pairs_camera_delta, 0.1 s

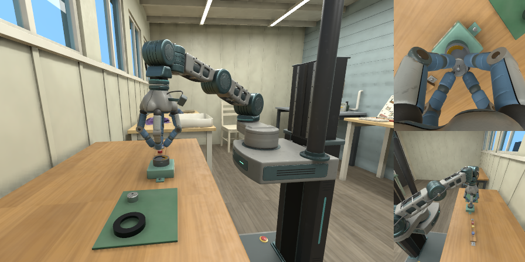R -118 35 569, -4 98 20, -99 -2 -11, 24, tips 0 -22 155, 23 0 157, 0 21 156, -23 0 157. Base. Camera 250, -1 -98 -20

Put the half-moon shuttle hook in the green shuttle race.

position x=-1 y=+23 z=+4 rotation rx=-0.7 ry=-0.8 rz=+4.0 grip=-3 thumb thumb_x=+0 thumb_y=+0 thumb_z=+0 index index_x=-5 index_y=+0 index_z=-2 middle middle_x=+0 middle_y=-3 middle_z=-2 ring ring_x=+5 ring_y=+0 ring_z=-2 | base forward=+0 left=+0 turn_left=+0.0
